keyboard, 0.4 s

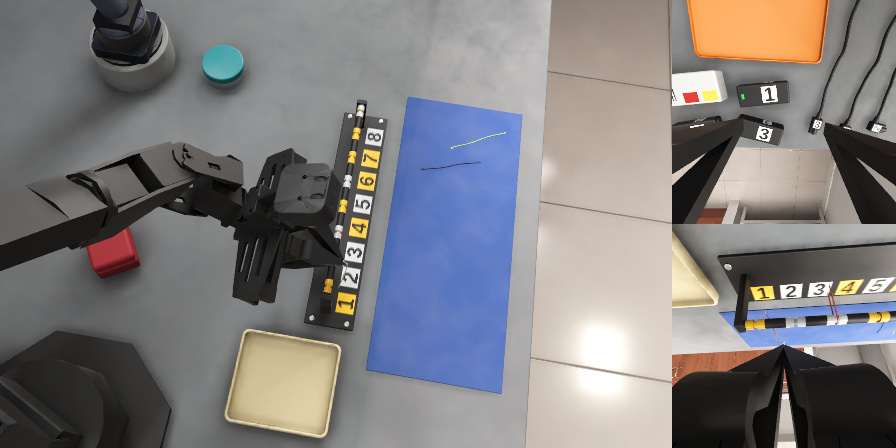R 17 661 236, 72 68 -13, 18 0 98, 0. L 225 548 941, -1 100 3, 18 -3 98, 66. Camera 1547, 2 92 39, 100 -2 0

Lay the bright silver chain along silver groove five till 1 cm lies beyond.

R> d8 f2 w76 q1
